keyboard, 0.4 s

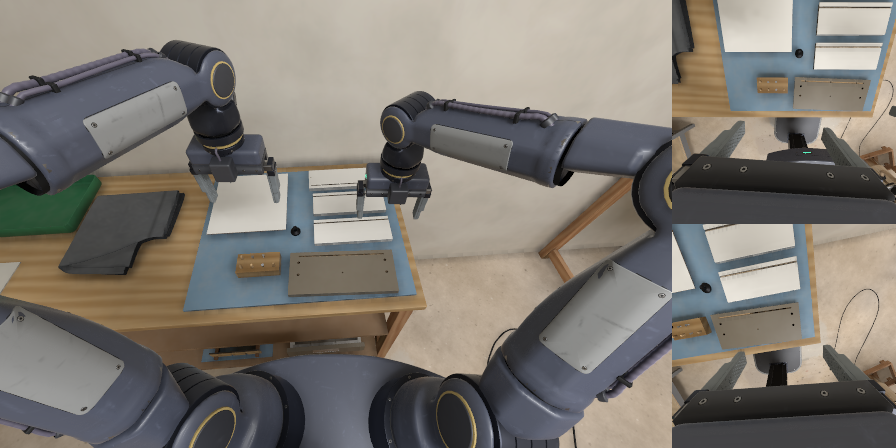R 112 480 386, 0 100 0, 100 0 -1, 110. L -174 401 365, 0 100 0, 100 0 -1, 110. Base. Head 1 53. Camera 755, 0 80 59, 100 0 0

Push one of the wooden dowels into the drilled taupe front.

R> d1 L> d1 B 30 -74 4.0
